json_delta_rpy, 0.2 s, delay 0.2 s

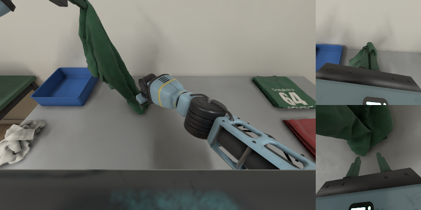R 592 75 74, 19 15 -97, 65 -76 1, 47. L 678 281 541, 82 -14 -55, -17 -98 0, 4. Base. Head 0 49. Camera 105 0 630, 66 0 -75, 0 -100 0

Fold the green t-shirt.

{"right": {"position": {"x": -1.0, "y": 3.8, "z": -0.5}, "rotation": {"roll": 0.5, "pitch": -1.0, "yaw": -1.0}}, "left": {"grip": 0.05}}
